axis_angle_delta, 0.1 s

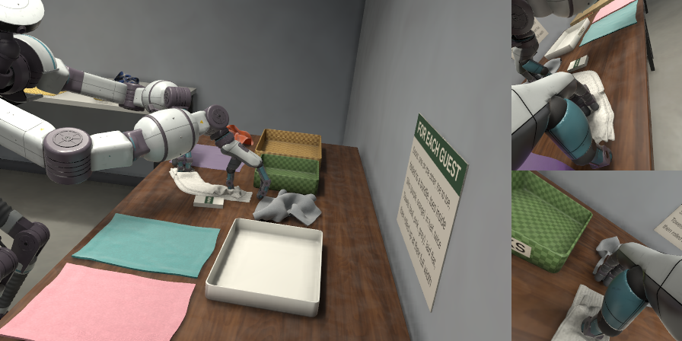R 969 0 826, 3 0 -100, 100 -7 3, 75, tips 21 10 153, 30 106 155, 6 106 155. L 699 152 823, 1 -2 -100, -54 84 -2, 75, tips 21 -10 154, 30 -106 154, 6 -105 155. Base. Camera 1146 -1434 1402, -10 94 -33, 99 14 9

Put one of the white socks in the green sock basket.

right position: 0.0 0.0 0.5; gripper: 7.2; thumb: 0.0 0.3 0.0; index: 0.0 -0.3 0.0; middle: 0.0 -0.4 0.0
left position: 0.0 0.0 0.3; gripper: 7.2; thumb: 0.0 -0.2 0.0; index: 0.0 0.4 0.0; middle: 0.0 0.4 0.0
base: 0.0 0.0 0.0
